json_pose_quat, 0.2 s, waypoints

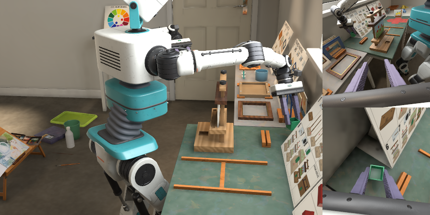R 558 -427 94, -17 -44 -88, -93 37 0, 39. L 496 195 237, -24 -83 -50, -96 27 0, 50. Base. Camera -737 -1307 796, 53 76 -38, 81 -58 -4
{"right": {"position": [0.558, -0.427, 0.094], "rotation": [0.201, 0.545, -0.802, 0.137], "gripper": 0.039}, "left": {"position": [0.496, 0.195, 0.237], "rotation": [0.399, 0.522, -0.691, 0.302], "gripper": 0.050}, "base": [0.000, 0.000, 0.000]}

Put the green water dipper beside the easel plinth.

{"right": {"position": [0.554, -0.409, 0.109], "rotation": [0.196, 0.573, -0.783, 0.144], "gripper": 0.001}, "left": {"rotation": [0.398, 0.522, -0.691, 0.303]}}
